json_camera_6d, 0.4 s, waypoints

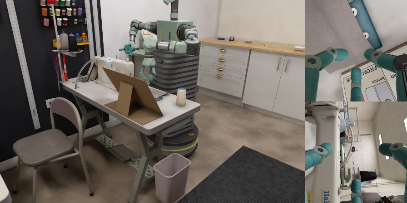R -235 -460 1998, -9 31 -95, -51 -83 -22, 80, tips 0 -48 147, 41 24 147, -42 24 147. L -25 -162 1569, 0 92 38, 68 28 -67, 30, tips 0 24 146, 20 -11 146, -20 -11 147. Base. Camera 1384, 1 -92 -39
{"right": {"position": [-0.235, -0.460, 1.998], "rotation": [0.853, -0.468, -0.229, -0.514, -0.829, -0.220], "gripper": 0.080, "thumb": [0.000, -0.048, 0.147], "index": [0.041, 0.024, 0.147], "middle": [-0.042, 0.024, 0.147]}, "left": {"position": [-0.025, -0.162, 1.569], "rotation": [0.732, -0.259, 0.630, 0.682, 0.284, -0.674], "gripper": 0.030, "thumb": [0.000, 0.024, 0.146], "index": [0.020, -0.011, 0.146], "middle": [-0.020, -0.011, 0.147]}, "base": [0.000, 0.000, 0.000]}

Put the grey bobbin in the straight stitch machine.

{"right": {"position": [-0.236, -0.409, 2.020], "rotation": [0.854, -0.468, -0.228, -0.514, -0.830, -0.219], "gripper": 0.081, "thumb": [0.000, -0.049, 0.147], "index": [0.042, 0.025, 0.147], "middle": [-0.041, 0.024, 0.147]}, "left": {"position": [-0.023, -0.100, 1.591], "rotation": [0.666, -0.268, 0.696, 0.740, 0.355, -0.572], "gripper": 0.031, "thumb": [0.000, 0.023, 0.146], "index": [0.020, -0.011, 0.147], "middle": [-0.021, -0.012, 0.146]}, "base": [0.000, 0.000, 0.000]}
